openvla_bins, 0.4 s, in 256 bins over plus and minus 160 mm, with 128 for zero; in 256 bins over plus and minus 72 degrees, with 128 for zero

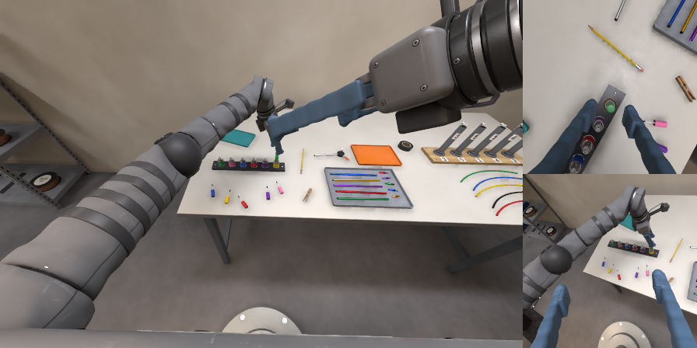R 80 -80 286, -45 4 89, 86 -26 45, 124. L 64 -111 781, 27 58 77, 31 70 -64, 40. Camera 625, 0 -67 -74

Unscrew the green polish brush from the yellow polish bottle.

128 128 128 128 128 128 255 129 151 150 128 128 128 54
